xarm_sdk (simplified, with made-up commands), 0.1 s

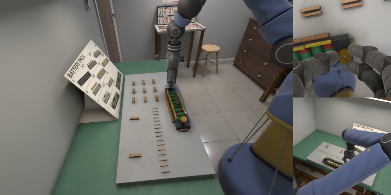R 493 -549 910, 0 0 -100, -69 -72 0, 12, tips 0 -17 176, 15 19 177, -15 17 177. Base. Camera 930 -92 1332, -40 -66 -64, -83 55 -5
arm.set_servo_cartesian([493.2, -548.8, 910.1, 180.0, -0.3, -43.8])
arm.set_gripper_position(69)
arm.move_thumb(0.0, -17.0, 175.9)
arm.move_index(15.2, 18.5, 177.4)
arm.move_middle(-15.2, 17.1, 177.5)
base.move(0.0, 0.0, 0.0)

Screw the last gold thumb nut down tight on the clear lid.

arm.set_servo_cartesian([494.0, -549.9, 910.5, 180.0, -0.3, -68.3])
arm.set_gripper_position(0)
arm.move_thumb(0.0, -7.7, 172.1)
arm.move_index(15.2, 12.6, 175.4)
arm.move_middle(-15.2, 10.2, 175.3)
